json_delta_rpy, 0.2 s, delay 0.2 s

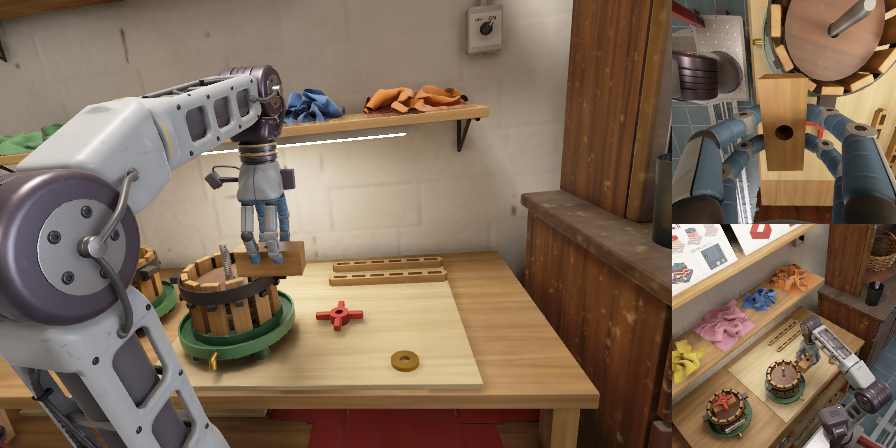R 544 -35 226, 1 5 -100, 100 4 1, 37, tips 19 -26 146, 18 27 147, -18 27 146, -18 -26 146. Base. Camera -54 -240 458, 94 14 -31, 11 -99 -11

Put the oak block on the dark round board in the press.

{"arm": {"position": {"x": 22.1, "y": 36.9, "z": 13.3}, "rotation": {"roll": -1.5, "pitch": 0.1, "yaw": -0.9}, "grip": 0.17}}
